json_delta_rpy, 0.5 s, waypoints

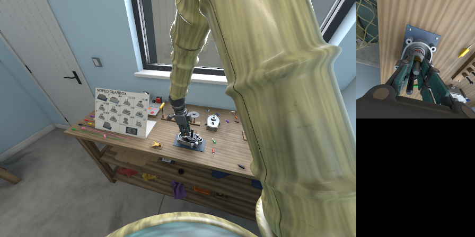R 654 -124 98, -8 -22 -97, 93 -37 1, 21. Base. Camera 136 -11 618, 78 -10 -62, -13 -99 0

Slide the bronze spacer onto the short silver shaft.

{"arm": {"position": {"x": -0.2, "y": 0.6, "z": -8.4}, "rotation": {"roll": 0.0, "pitch": -0.2, "yaw": 0.0}, "grip": 0.00}, "base": {"forward": 0.6, "left": 0.0, "turn_left": 0.0}}
